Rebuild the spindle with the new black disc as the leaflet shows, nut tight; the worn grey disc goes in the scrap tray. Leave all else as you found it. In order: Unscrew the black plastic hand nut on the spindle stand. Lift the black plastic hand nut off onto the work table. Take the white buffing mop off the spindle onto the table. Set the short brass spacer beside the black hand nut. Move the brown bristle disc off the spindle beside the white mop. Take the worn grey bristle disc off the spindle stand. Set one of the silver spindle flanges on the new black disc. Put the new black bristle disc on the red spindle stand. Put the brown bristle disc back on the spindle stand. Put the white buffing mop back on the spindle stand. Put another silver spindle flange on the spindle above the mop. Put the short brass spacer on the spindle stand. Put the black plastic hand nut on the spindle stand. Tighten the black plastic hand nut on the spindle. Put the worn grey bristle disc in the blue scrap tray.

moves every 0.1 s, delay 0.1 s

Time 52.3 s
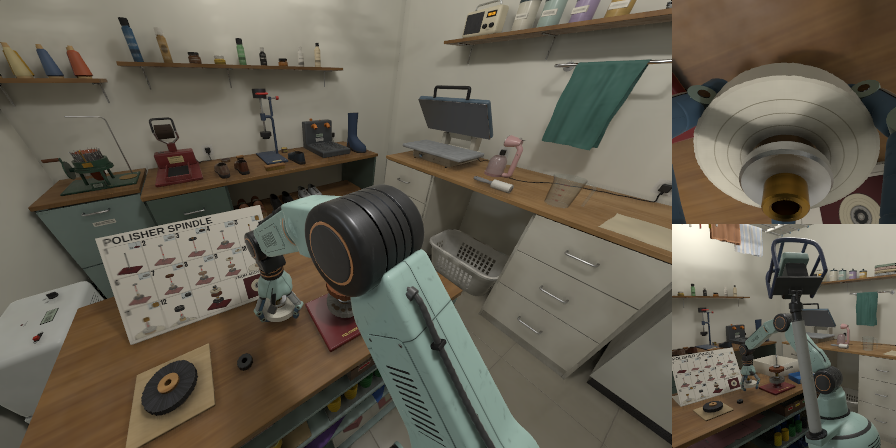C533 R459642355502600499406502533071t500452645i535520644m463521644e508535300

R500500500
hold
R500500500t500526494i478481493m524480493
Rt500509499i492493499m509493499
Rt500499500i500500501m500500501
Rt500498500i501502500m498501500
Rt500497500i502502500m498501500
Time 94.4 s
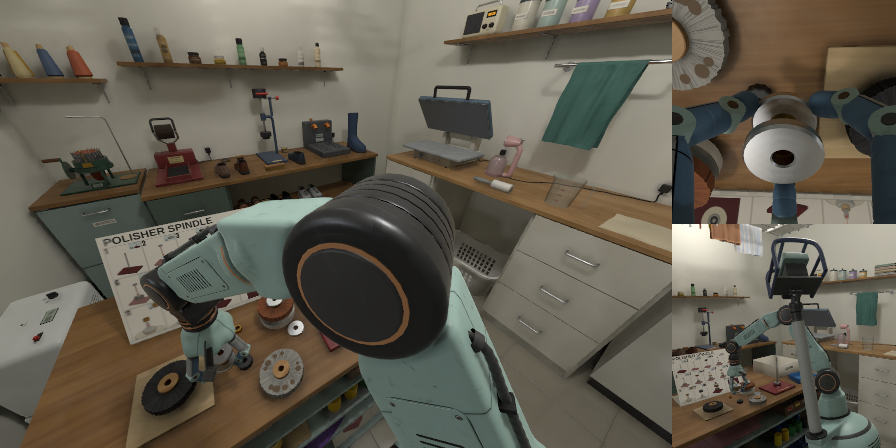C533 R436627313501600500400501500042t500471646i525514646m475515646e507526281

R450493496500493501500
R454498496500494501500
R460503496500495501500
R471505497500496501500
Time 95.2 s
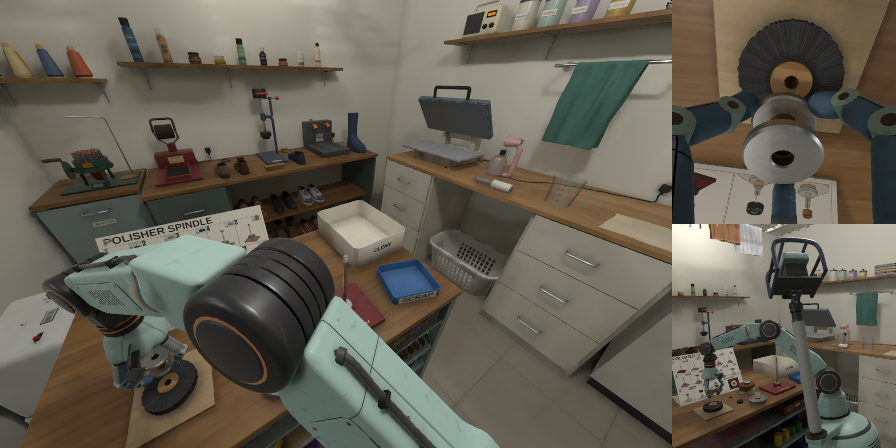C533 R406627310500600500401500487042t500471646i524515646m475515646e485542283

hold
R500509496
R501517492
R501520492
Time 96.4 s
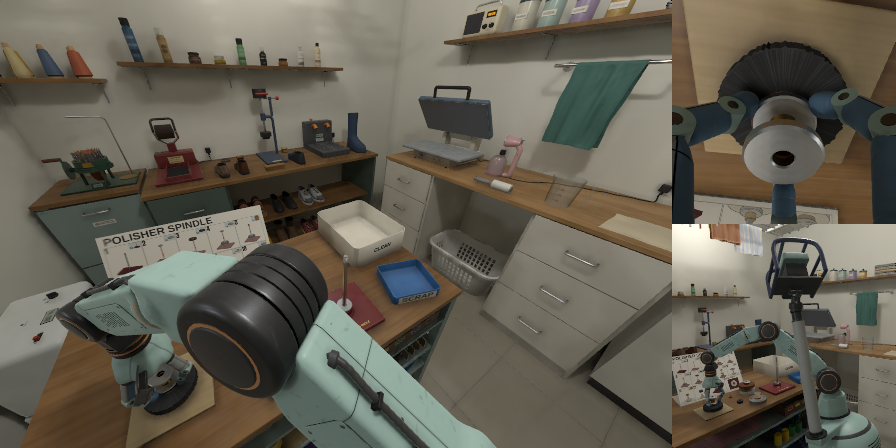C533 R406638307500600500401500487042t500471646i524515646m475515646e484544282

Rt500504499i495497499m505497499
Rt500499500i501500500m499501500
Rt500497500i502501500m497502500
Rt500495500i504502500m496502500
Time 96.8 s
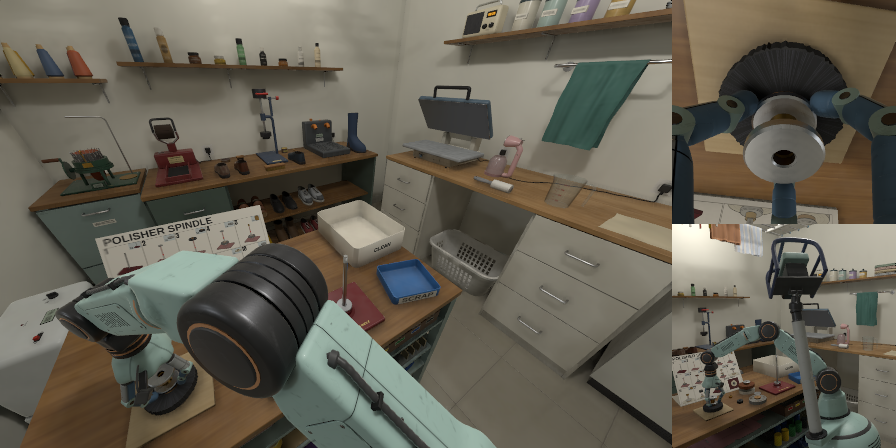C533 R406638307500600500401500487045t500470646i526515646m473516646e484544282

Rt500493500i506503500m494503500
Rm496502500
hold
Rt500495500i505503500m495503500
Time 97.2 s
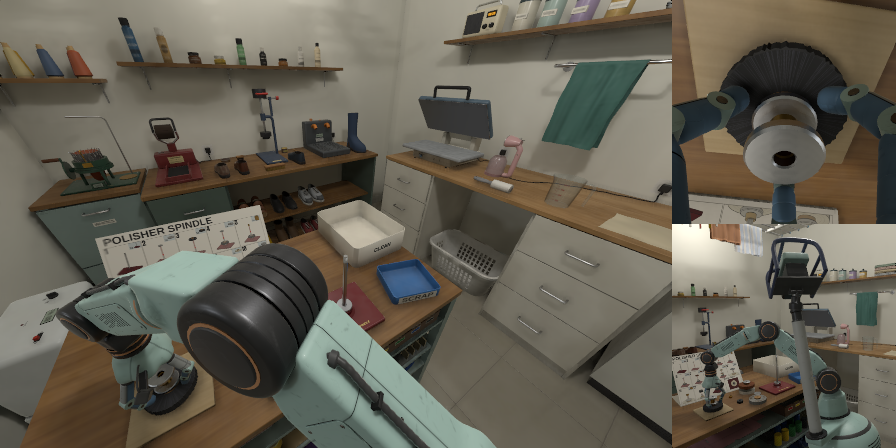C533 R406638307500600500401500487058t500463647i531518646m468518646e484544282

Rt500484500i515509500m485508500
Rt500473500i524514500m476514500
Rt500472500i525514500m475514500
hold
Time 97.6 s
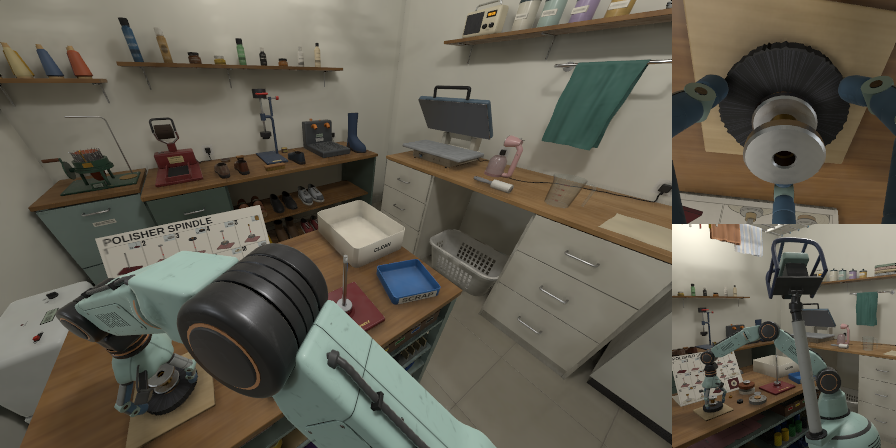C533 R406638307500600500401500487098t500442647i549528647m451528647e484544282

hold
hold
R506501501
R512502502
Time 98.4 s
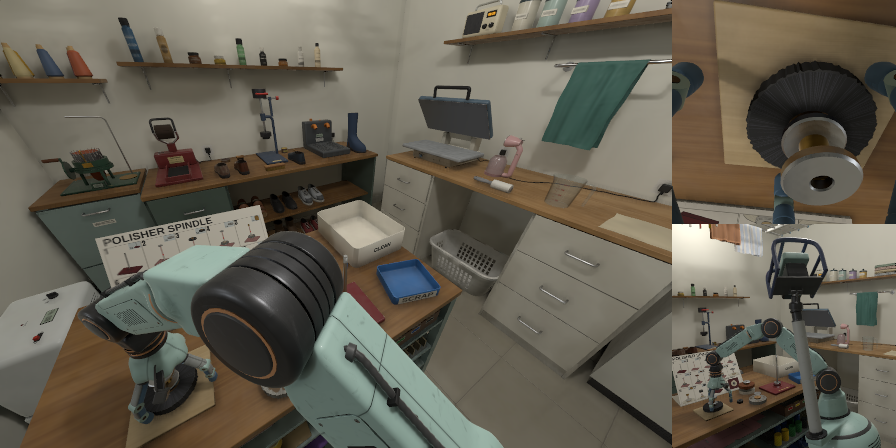C533 R413641308500600500401500487120t500433647i559534647m441534647e487540283

R501508500i496498500m501500500
Ri496498500
R500500500t500501500i499500500
Rt500502500i500501500
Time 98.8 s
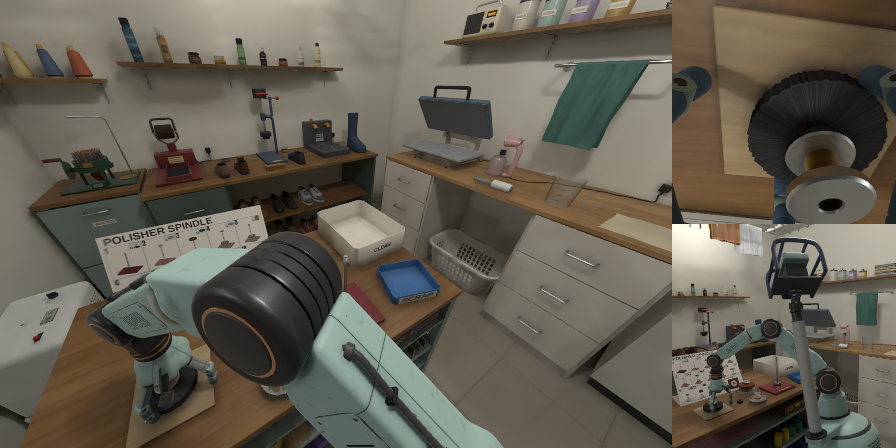C533 R413643308500600500401500487115t500436647i556532646m441534646e487541283

Rt500503500i500501500m501500500
hold
Rt500502500
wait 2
Ri494497501m506497501
Rt500514500i477487500m524487501
Rt500529497i458476494m543476495
Rt500539492i445470484m555470485
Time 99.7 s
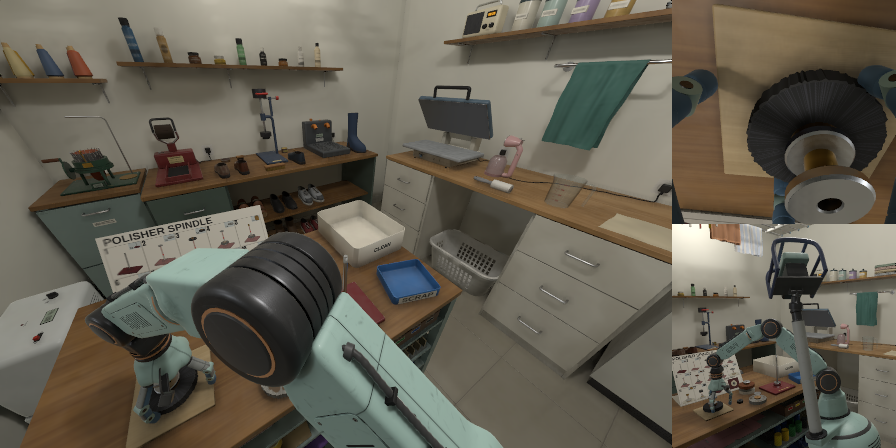C533 R413643308500600500401500487108t500443647i556530647m443531647e487541283

Rt500527493m555475485
Rt500518495m555479484
hold
hold
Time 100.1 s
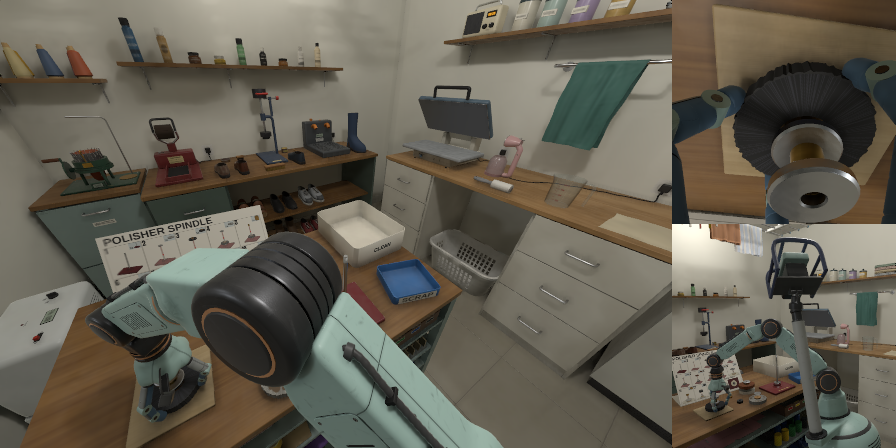C533 R413643308500600500401500487088t500462645i554520647m444522647e487541283

hold
hold
R500493500i445481483
R500483500
R501470501
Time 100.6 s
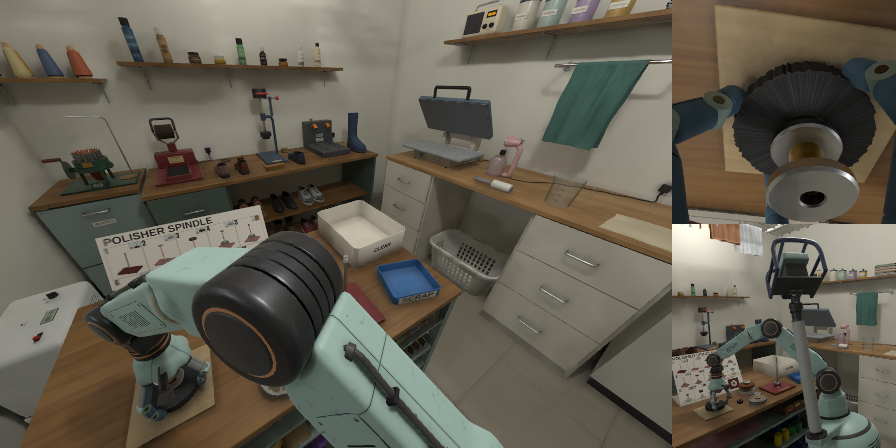C533 R413641308500600500401500487088t500462646i554520647m444522647e488541283

R503461502
R513460506500503499500i445482483m555480484
R525463512499507499500
R536470518499509500500
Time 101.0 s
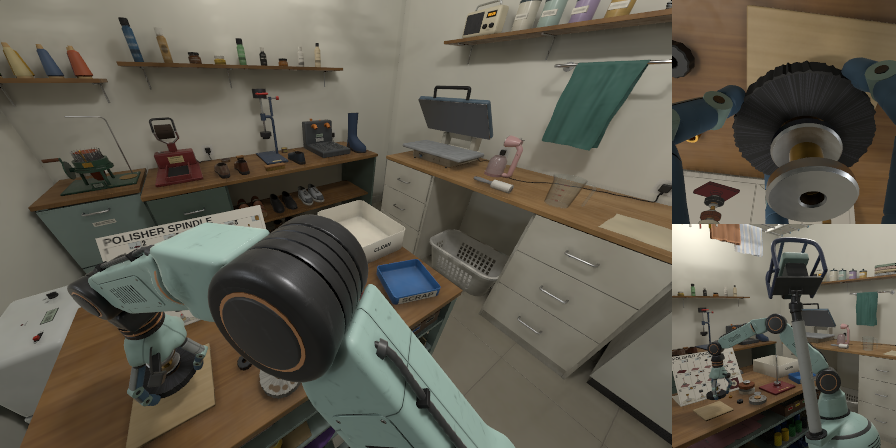C533 R417625310500600500401500490088t500462646i554520647m444522647e493535282

R543475521500510500500
R545476522500511500500
R544477521500511499500m556481484
R545477522500511499500
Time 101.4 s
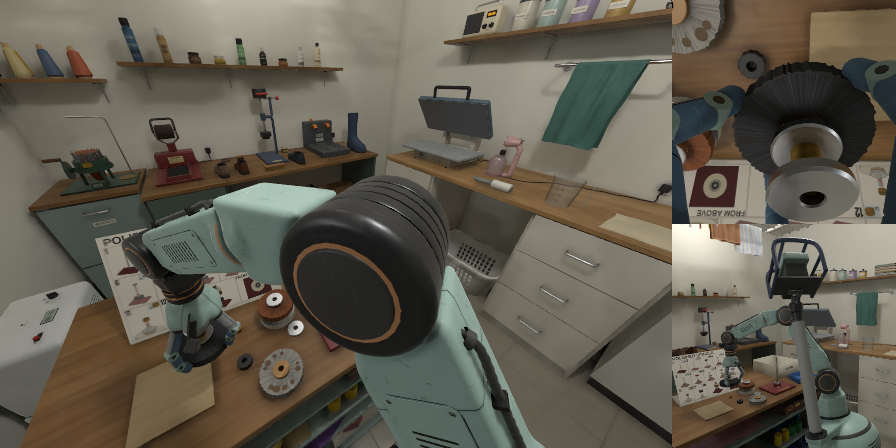C533 R435614319499600499400499505088t500462646i554520647m444522647e508525282

R545476522500510499500
R545476522500510499500
R544477522500511499500
R544477522500511499500
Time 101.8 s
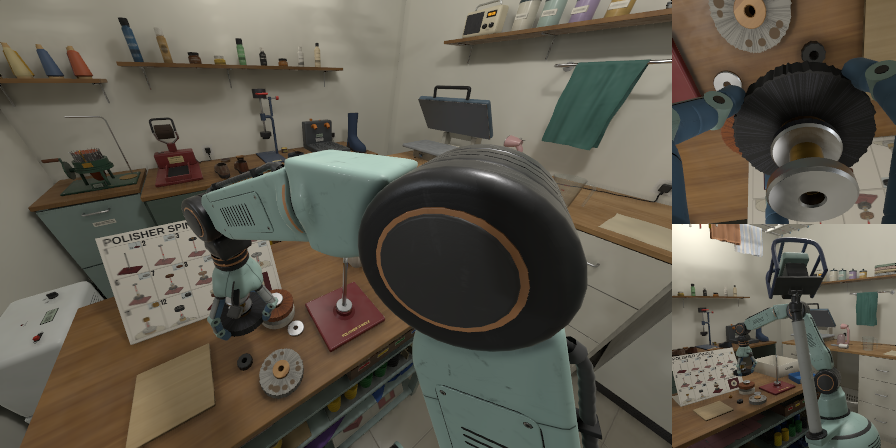C533 R455604328500600499402500521088t500462646i554520647m444522647e521519279

R545476522500511500500
R545477522501511500500i445483483
R545477522501511499500
R544477522500511499500
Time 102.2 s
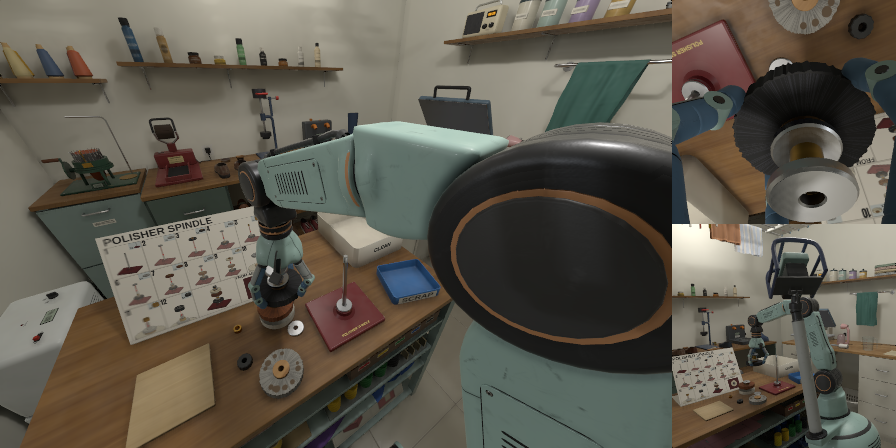C533 R474594338499600500407499537088t500462646i554520647m444522647e531515275

R543477522500511499500
R544477522500510499500
R544478522500510499500
R542484522500510499500m556482484
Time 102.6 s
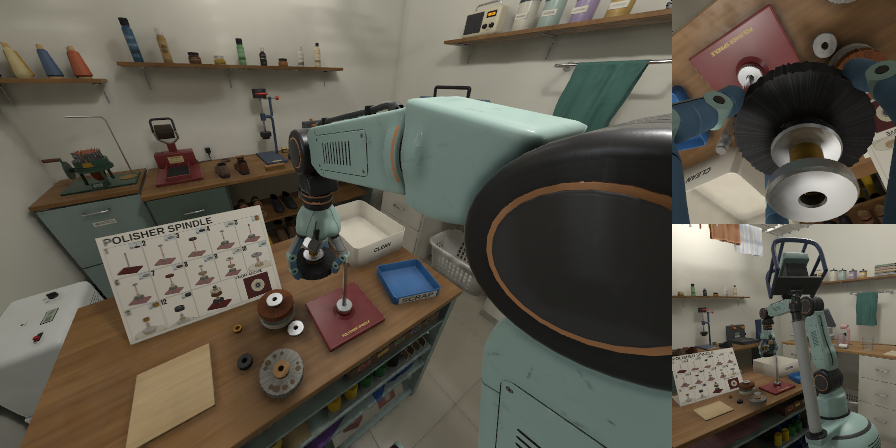C533 R494584348499600499414500551088t500462646i554520647m444522647e536514272

R539491520500510499500
R529499515501507499500
R519504509501505499500i444483483
R508504504
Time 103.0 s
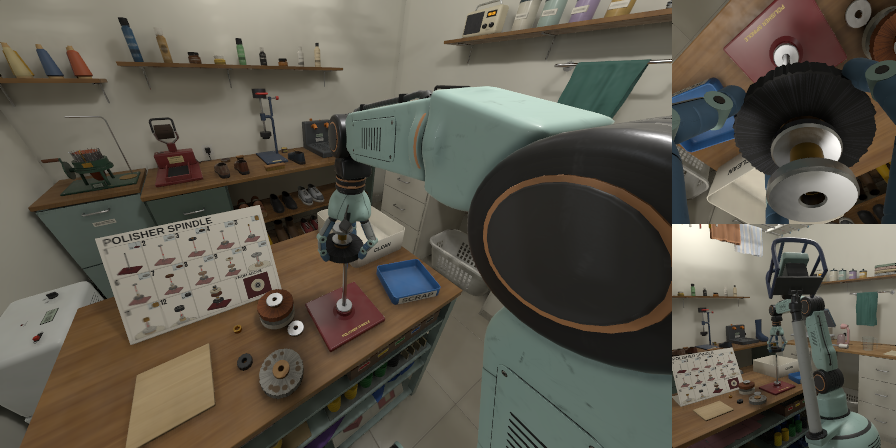C533 R508582355499600499421500562088t500462646i554520647m444522647e537514273

R502501502
Rm557482484
hold
R500500500
R500504500
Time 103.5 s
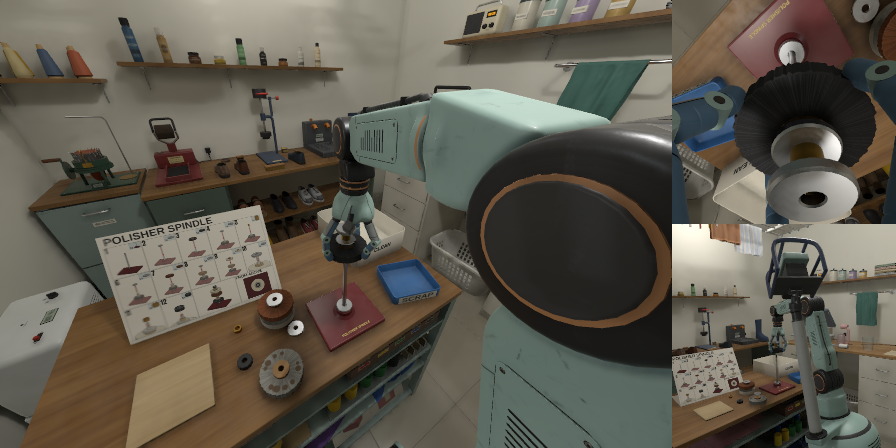C533 R510582356500600500422500563088t500462646i554520647m444522647e537514273

R501508499499500499500i444484483
R501508499
R500507500500500500500
R500507500
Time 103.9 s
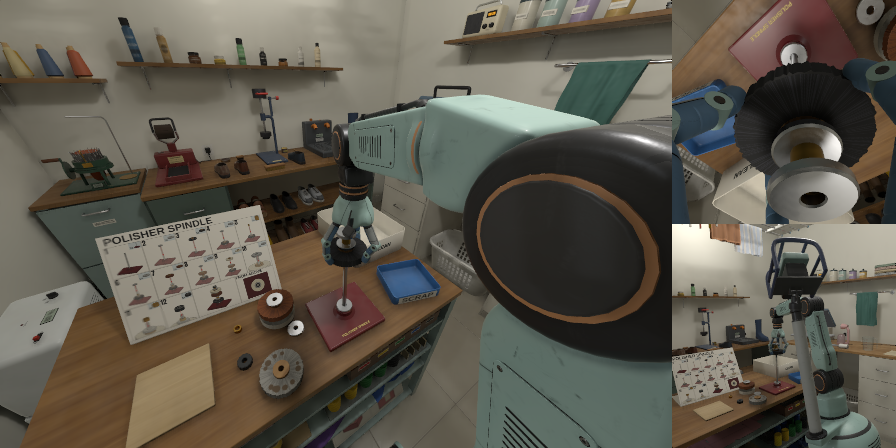C533 R510586356501600499422501563088t500462646i554521647m444522647e536514274

R500506500
R500503500
hold
hold
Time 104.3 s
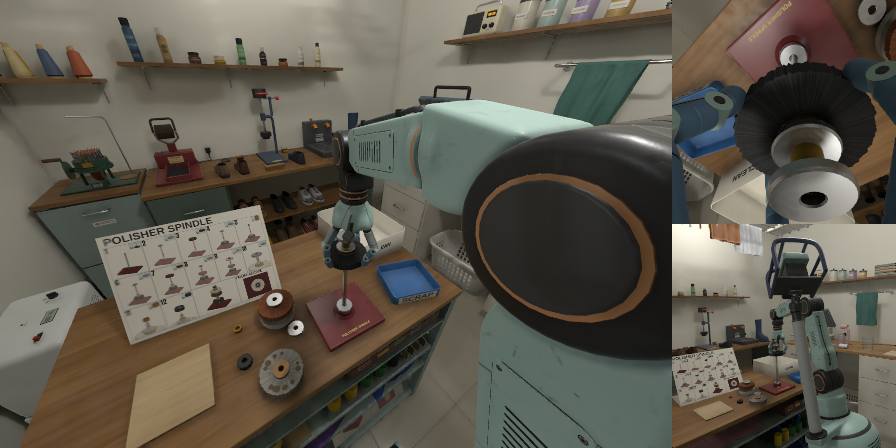C533 R510588356501600499422501563088t500462646i554521647m444522647e536514274

R500506499t500514496i447485486m554485487
R500512499t500507498i455490491m546490492
R501514500t500502500i461494495m539494496
R501513500t500499500i465497496m535496497
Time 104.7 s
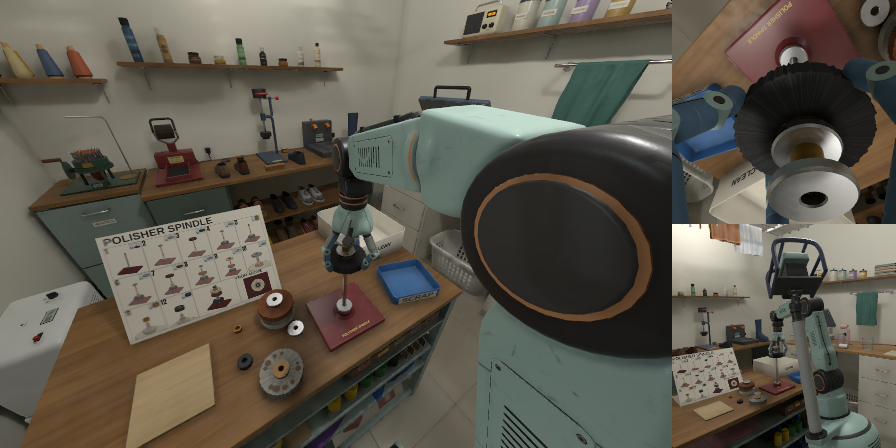C533 R510591356501600499422501563089t500462646i555521647m444523647e536514274

R501514499t500497501i469499498m532498498
R501514498500500501500t500496501i471500498m529498499
R502516498503500503500t500496501i475496499m525494499
R502520499505500506500t500496500i476495499m524494499
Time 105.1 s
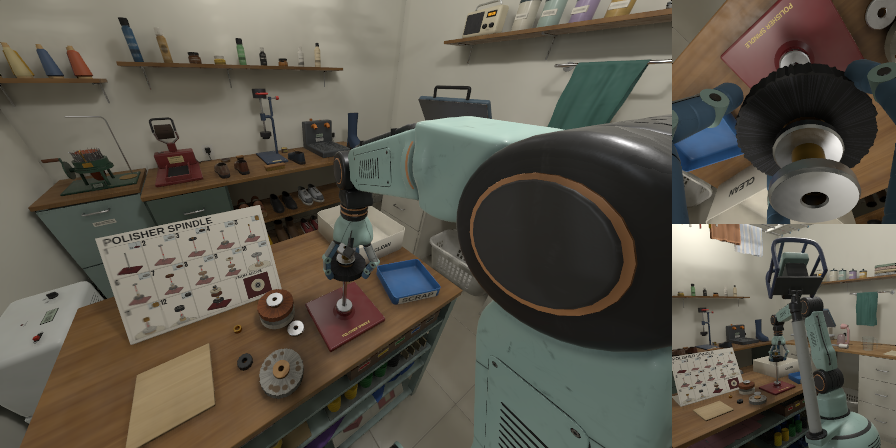C533 R510598355500600499422500563093t500458647i555523647m443524647e536514275

R501523498507500510500t500497500i477495499m523495500
R502524498509500512500i478496499
R502524498510500512500t500499500m522496500
R502524498510500512500t500499500
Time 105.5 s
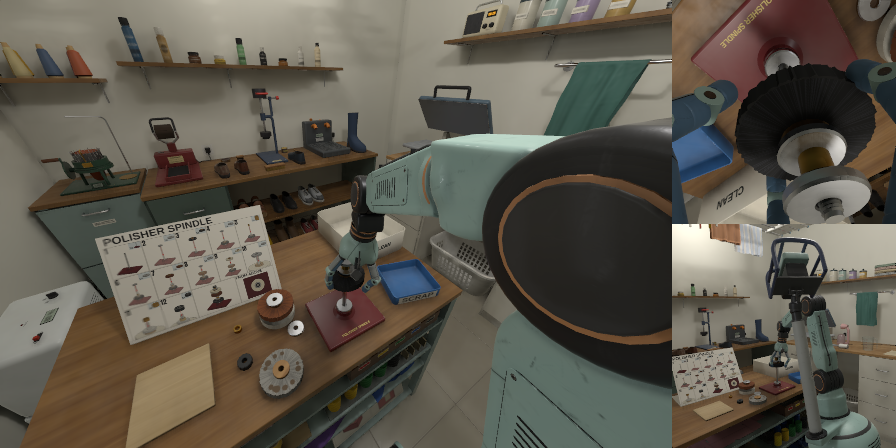C533 R510608355485598511423482561095t500455647i555523647m443524647e538513271

R502526498509500511500t500499500i479497500
R502528498508501508500t500499500
R501532499504501505500
R501535499501500502500
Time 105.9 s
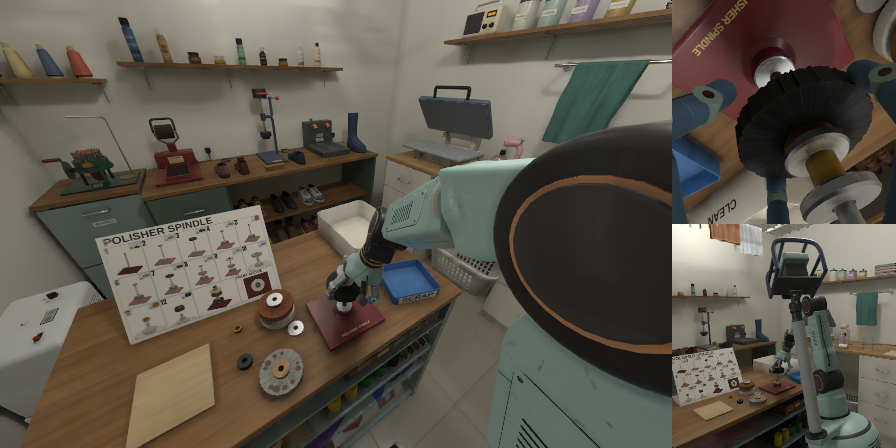C533 R510620355472593522427464559096t500454647i555523647m443524647e538513269

R501533499m521496500
R501527499
R501520499501500500500t500499500
R500512499m521496500
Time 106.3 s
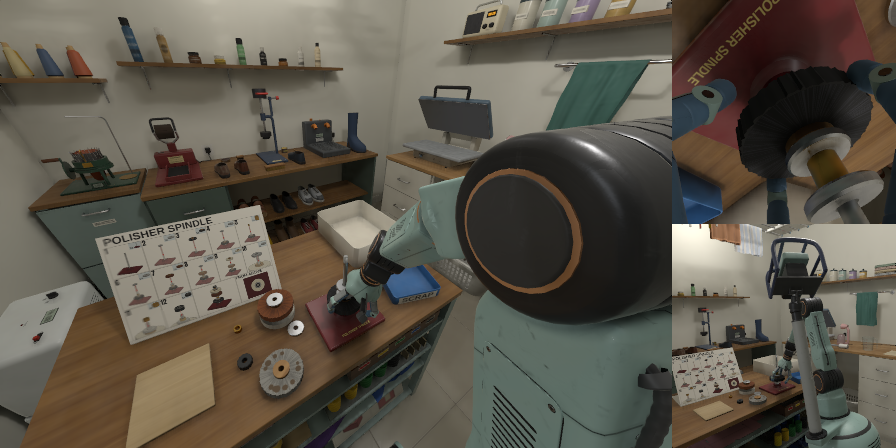C533 R511633355471593522427464558096t500454647i555524647m443524647e537515278

R500505499
R500502499
hold
hold
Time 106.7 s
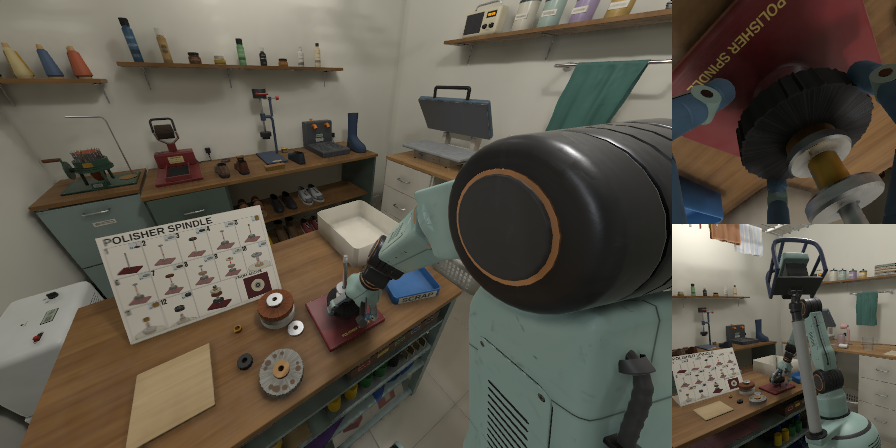C533 R511635355471593523427463558097t500453647i555524647m443525647e537516280

hold
R501501499499500499500t500499501i482494500m518493501
Rt500491501i492499501m510498501
R501501498498500498500t500480501i502508501m498505501
R502501498497500497500t500477499i508512499m493508499
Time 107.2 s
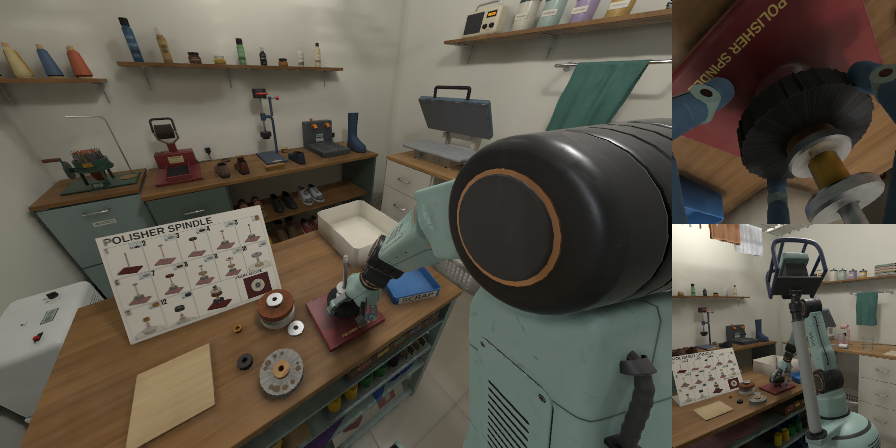C533 R511635355472593522427464558099t500450648i555525647m442525647e537516279

R502500498497500496500i509510499m493509499
R502498498497500497500i507507499m496509499
R502498499498500498500i503502500m499505500
hold
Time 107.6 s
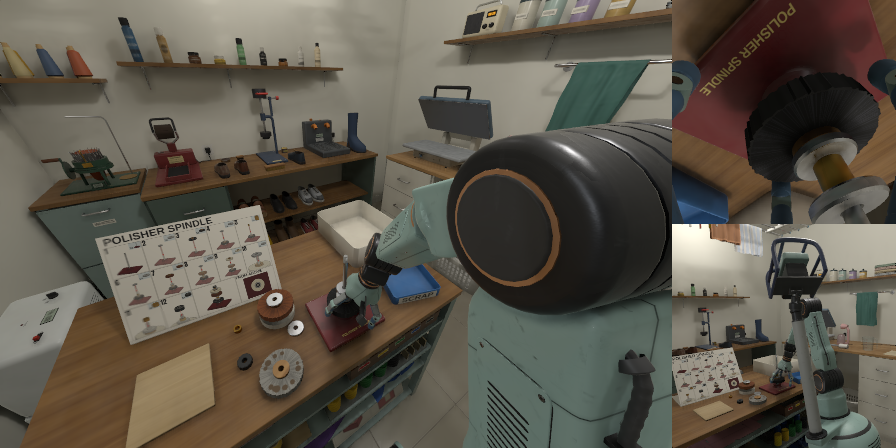C533 R512635354476595519426470560129t500428647i563536647m436535647e536516280

Ri499499500
hold
R500498499
R500489500
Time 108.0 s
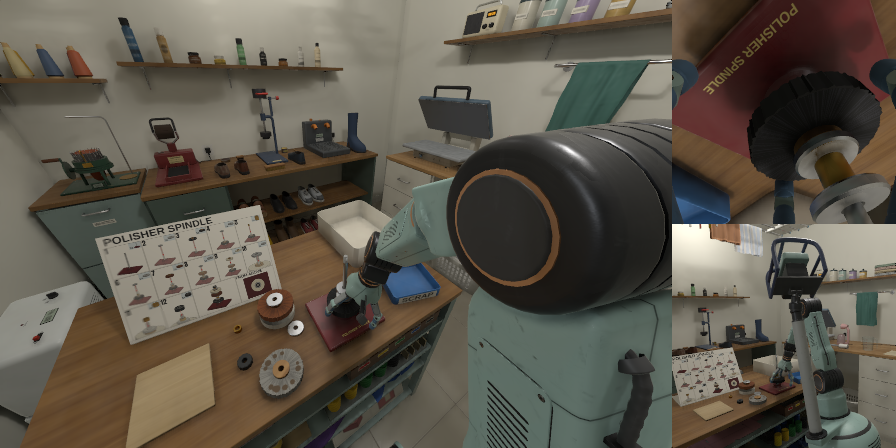C533 R512635354477596518426471560130t500427646i563536647m436537647e536516280

R500477500
R500464500
R500455500
R500453500499500499500
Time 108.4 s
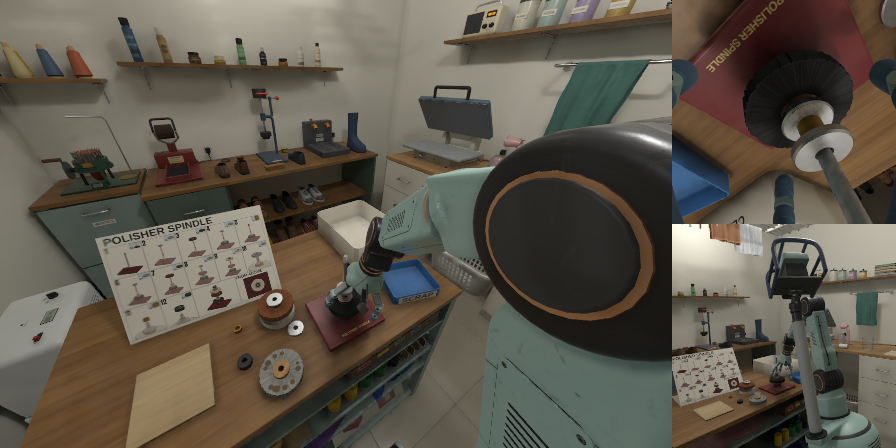C533 R512623354477596518426471560130t500427646i563536647m436537647e538514273

R500452501498499498500
R500452502496499495500
R499451502494500493500
R499451502493500492500
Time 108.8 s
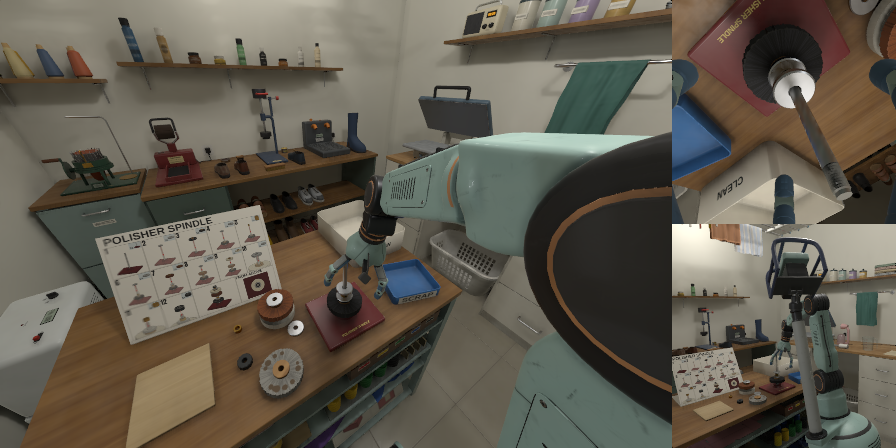C533 R512601354482597514424477560130t500427646i563536647m436537647e539512265

R496456501493500492500t500505500i496498500m504498500
R484476502494497493500
R470500503495495495500m504498500
R461519504497493496500t500502501i495498501m504497501
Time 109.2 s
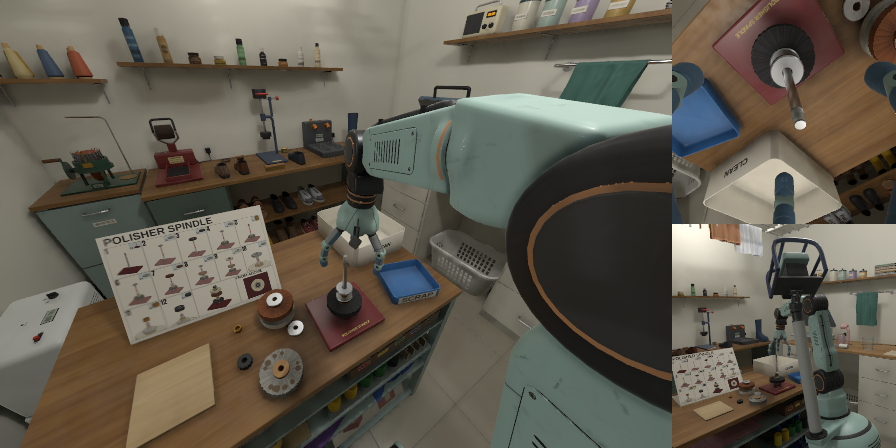C532 R508587354493600505421491560122t500432647i560534647m440535647e539512267

R458529504499493498500t500513502i482490502m518489502
R457532503499493499500t500502501i494497501m506496501
R457533503499492499500t500511500i484491500m516491500
R457534503500492499500t500493498i510506498m490506498
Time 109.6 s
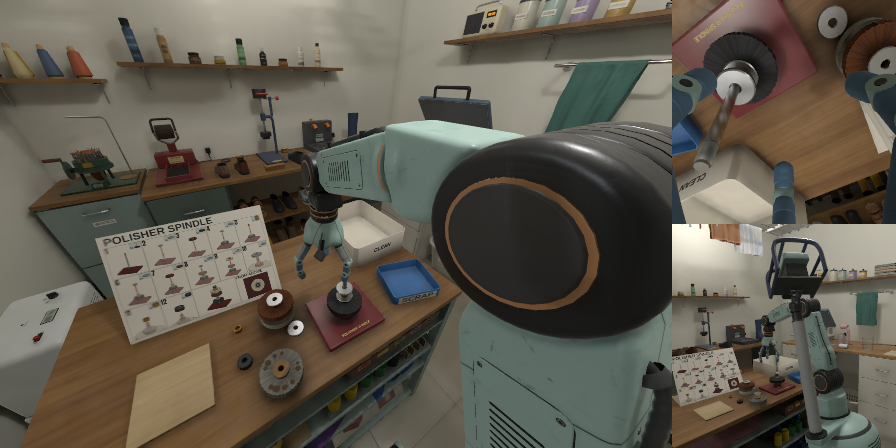C533 R490599355497600502414496552101t500438648i549529649m451528649e533516278

R457534503500492500500i511506498
R457533503499492500500t500491499
R458533503499493499500m495503499
R458533503500493499500
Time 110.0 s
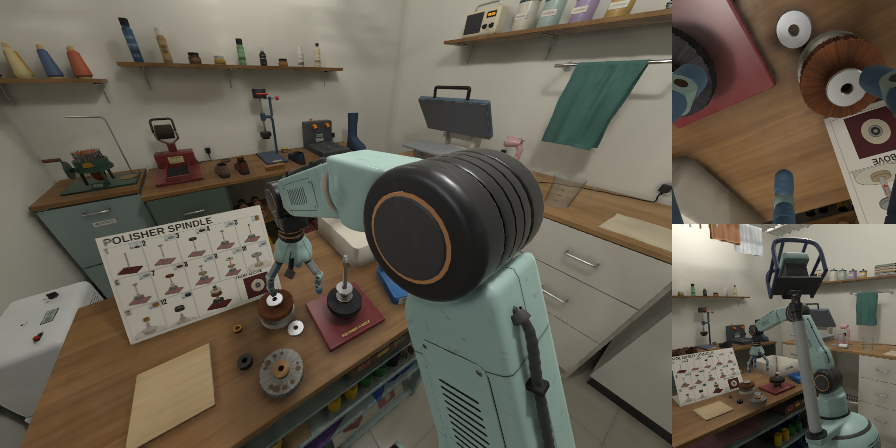C533 R472613356499600500409499541118t500432647i558533647m442534647e523522288

R461530503500493500500
R471522502500495500500
R481515502500497500500
R491508501
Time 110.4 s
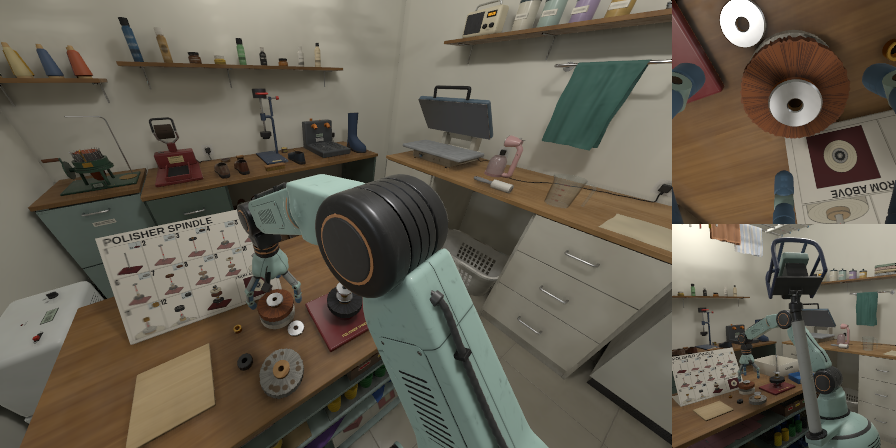C533 R457625357501600500406501533120t500432647i559534647m441534647e512531296

hold
hold
R500499500
R500502500
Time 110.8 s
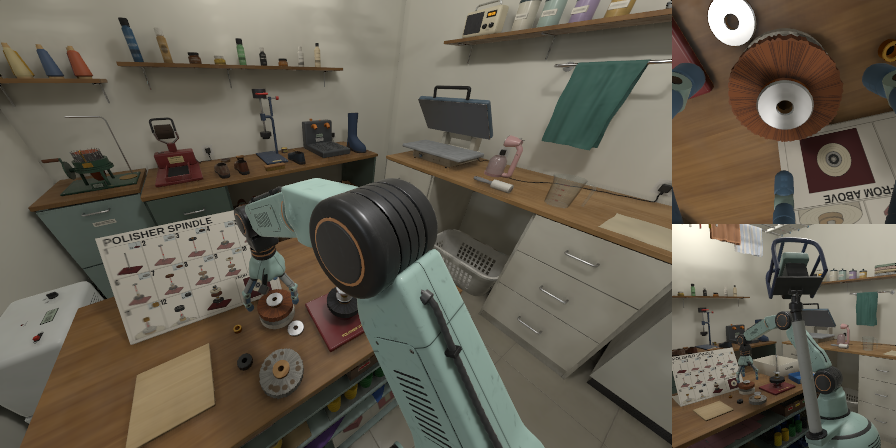C533 R456626358500600500405500533120t500432647i559534647m441534647e510532298

R500512499500499500500
R500522499
R500523500
R500519500t500507500i496497500m504498500
